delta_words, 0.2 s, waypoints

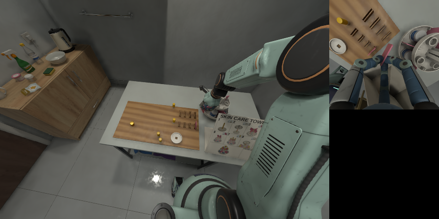R 262 585 408, -5 99 13, 99 3 15, 1, tips 0 -10 147, 6 4 146, -6 4 146. Base. Camera 1559, 0 83 56, 100 0 0

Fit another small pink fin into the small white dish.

R right 54 up 26 away 18 ccw 4 close 1t500508496i493494495m508495495
